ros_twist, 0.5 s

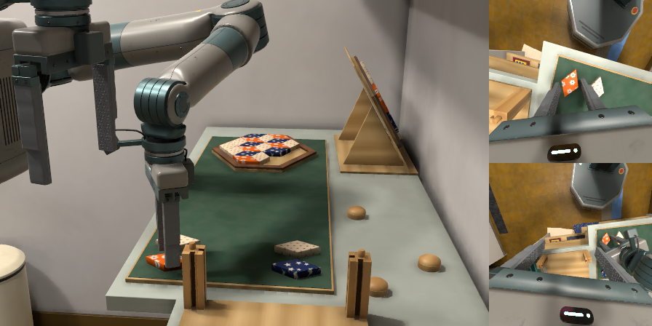R 475 -219 263, 0 0 -100, 0 100 0, 128. L 491 -20 35, 0 0 -100, -63 77 0, 52. Base. Camera 940 -812 500, -35 88 -32, 93 37 0

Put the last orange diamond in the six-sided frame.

right_twist: {linear: {x: 0.000, y: 0.000, z: 0.000}, angular: {x: 0.00, y: 0.00, z: 0.00}}
right_gripper: {position: 0.128}
left_twist: {linear: {x: 0.000, y: 0.000, z: -0.003}, angular: {x: 0.00, y: 0.00, z: 0.00}}
left_gripper: {position: 0.052}
cmd_vel: {linear: {x: 0.000, y: 0.000}, angular: {z: 0.000}}
